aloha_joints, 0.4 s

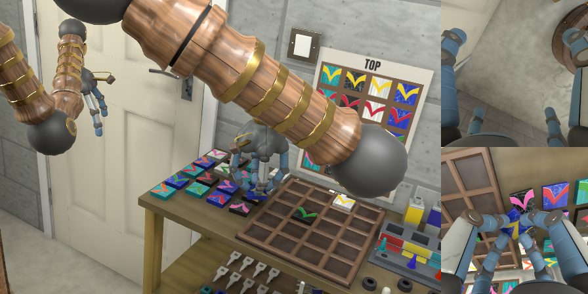R joints 57 61 -102 112 56 -90 16, 590 -220 877, 4 -1 -100, 75 67 2, 31, tips 0 -26 178, 27 0 179, 0 26 178, -27 -1 179. L joints -40 24 79 113 -26 -116 41, 519 434 854, 0 0 -100, 0 -100 0, 195, tips 0 110 179, 110 0 179, 0 -110 179, -110 0 179. Torso joints 422. Base. Camera -280 -710 1461, 73 52 -44, 61 -78 10
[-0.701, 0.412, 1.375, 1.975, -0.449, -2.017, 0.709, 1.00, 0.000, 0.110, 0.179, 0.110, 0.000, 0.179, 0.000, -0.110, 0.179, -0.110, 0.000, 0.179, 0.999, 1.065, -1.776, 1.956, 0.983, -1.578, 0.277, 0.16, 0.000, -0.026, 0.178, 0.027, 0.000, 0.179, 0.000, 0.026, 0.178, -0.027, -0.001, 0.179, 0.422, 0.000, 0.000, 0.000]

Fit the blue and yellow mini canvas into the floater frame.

[-0.701, 0.412, 1.375, 1.976, -0.449, -2.017, 0.709, 1.00, 0.000, 0.110, 0.179, 0.110, 0.000, 0.179, 0.000, -0.110, 0.179, -0.110, 0.000, 0.179, 1.017, 1.179, -1.769, 1.770, 1.070, -1.442, -0.265, 0.09, 0.000, -0.015, 0.172, 0.007, 0.000, 0.168, 0.000, 0.008, 0.168, -0.008, 0.000, 0.169, 0.422, 0.000, 0.000, 0.000]
